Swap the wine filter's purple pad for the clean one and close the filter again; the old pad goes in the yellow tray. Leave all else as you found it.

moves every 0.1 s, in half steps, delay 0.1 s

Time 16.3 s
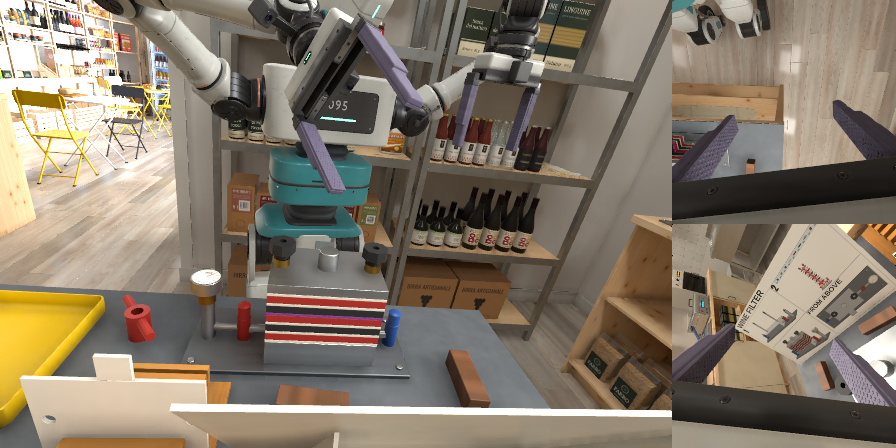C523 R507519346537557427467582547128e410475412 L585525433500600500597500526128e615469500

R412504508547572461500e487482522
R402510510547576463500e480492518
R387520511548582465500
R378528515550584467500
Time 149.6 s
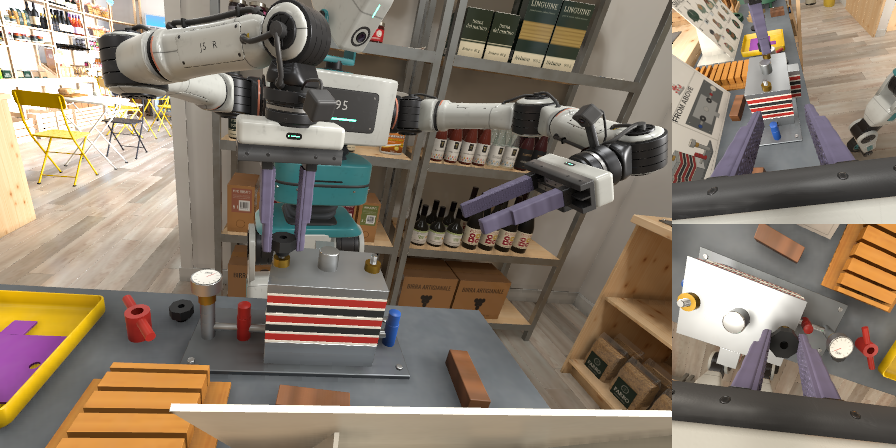C523 R488559359500600500402500482034e423506394 L560545374414550493492500600055e617507454

R500504500500610500500
R500504500500610500500e498496502
R500504500500610500500
R500504500500610500500
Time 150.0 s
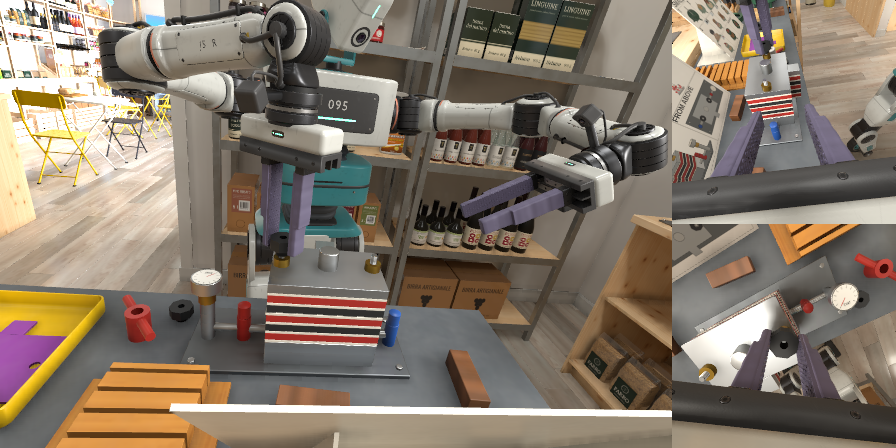C523 R488559359500600500428500569034e423505394 L560545374414550493492500600055e617507454

R500504500500610500500e498494502
R500504500500610500500
R500504500500610500500
R500504500500610500500e500492502
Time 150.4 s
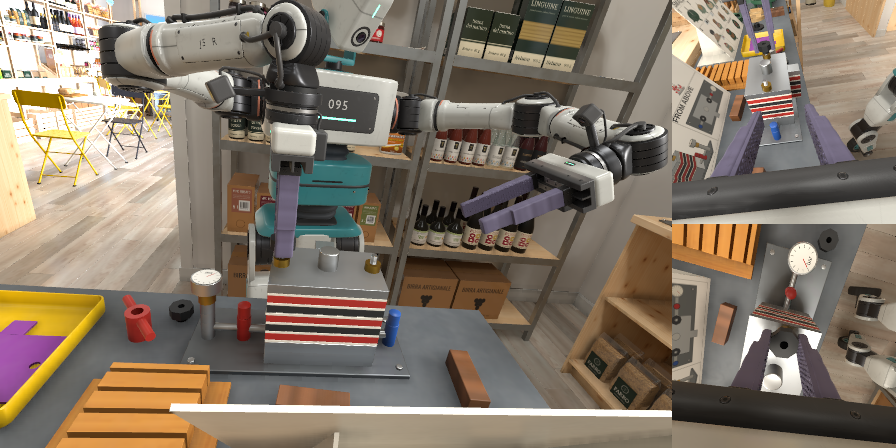C523 R488559359500600500493500600034e423504394 L560545374414550493492500600055e617507454

R500504500500610500500
R500504500500610500500
R500504500500610500500e500490502
R500504500500608500500
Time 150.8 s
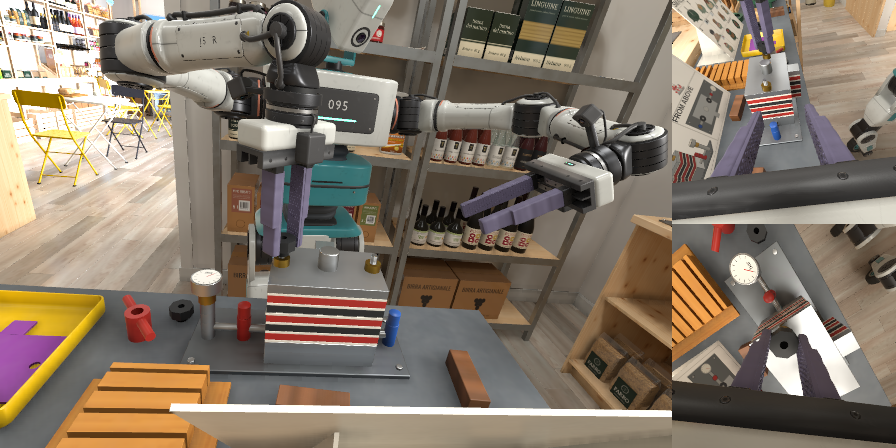C523 R488559358500600500577500564034e423502395 L560545374414550493492500600055e617507454

R500504500500608500500
R500504500500610500500e497492504
R500504500500610500500
R500504500500608500500
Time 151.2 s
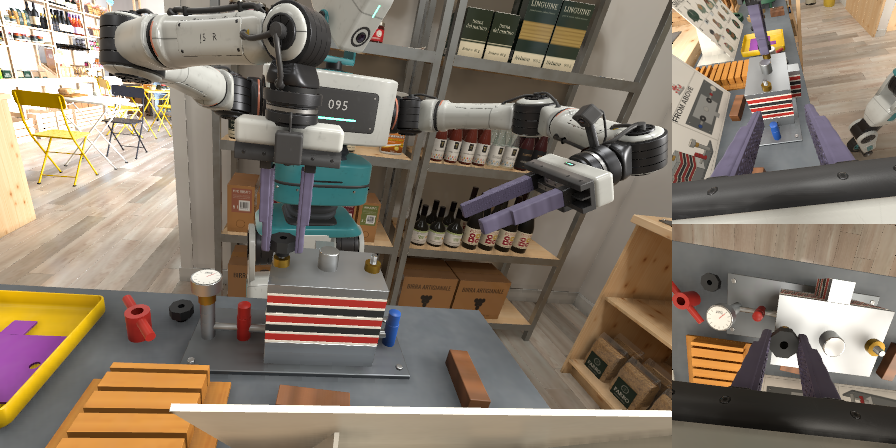C523 R488559358500600500600500497034e423500395 L560545374414550493492500600055e617507454

R500504500500608500500e497492504
R500504500500610500500
R500504500500610500500
R500502500500608498500e497488504
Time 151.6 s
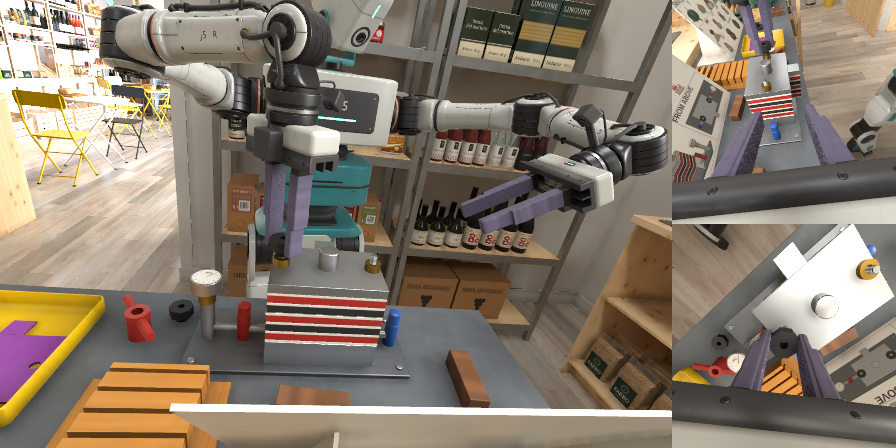C523 R488559359500600500564500423034e423499396 L560545374414550493492500600055e617507454

R500502500500608500500
R500502500500602500514
R500502500500564500500
R500502500500522500500
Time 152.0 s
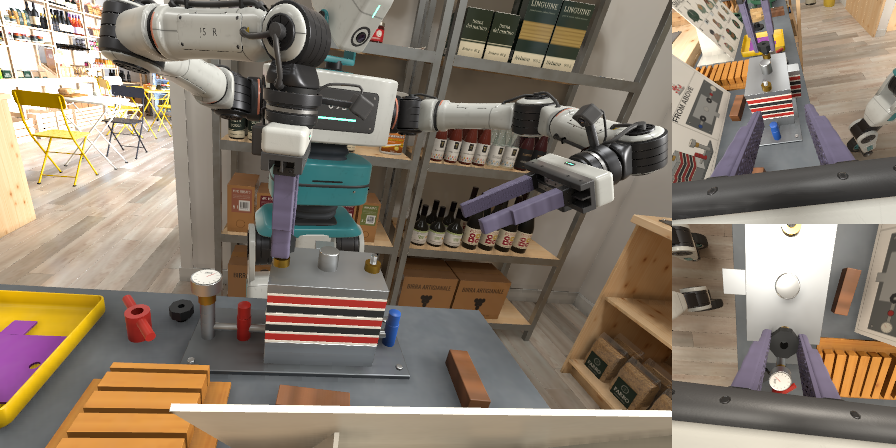C523 R488559359500600500493500400034e423497396 L560545374414550493492500600055e617507454

hold
hold
R500500500
hold
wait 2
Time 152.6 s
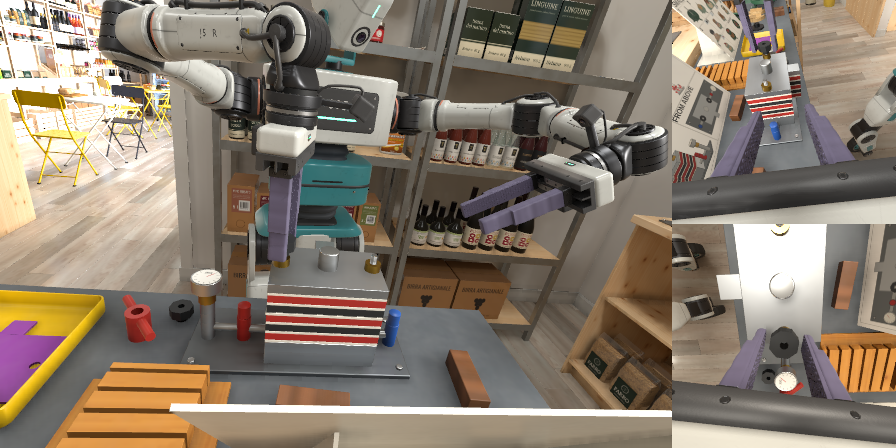C523 R488560359500600500489500401048e423497396 L560545374414550493492500600055e617507454

R500500500500454500500e500500500
R500500500500408500500
R500500500500394500500
R500500500500392500500e500506498
